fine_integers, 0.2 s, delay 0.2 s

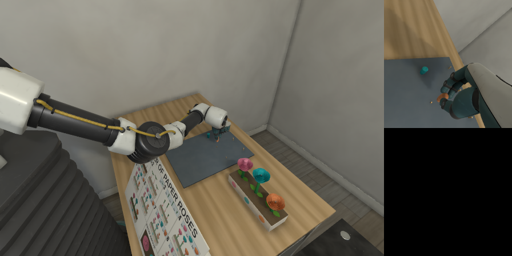R 444 -625 82, 0 -1 -100, 97 -26 1, 6, tips 16 37 124, 24 59 125, 5 57 124, -10 41 57, -22 41 52. Base. Camera -237 -586 697, 77 10 -63, 9 -99 -5
44352,-62491,8247,24864,19095,-2,587,1556,3706,12352,2389,5918,12516,546,5669,12422,-968,4112,5720,-2162,4104,5187,0,0,0

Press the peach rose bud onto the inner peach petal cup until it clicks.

44311,-62395,18299,24884,19120,19,0,1639,5713,11550,2188,4706,12008,547,4768,12023,-1066,4237,5599,-2158,4199,5107,3,8,-4
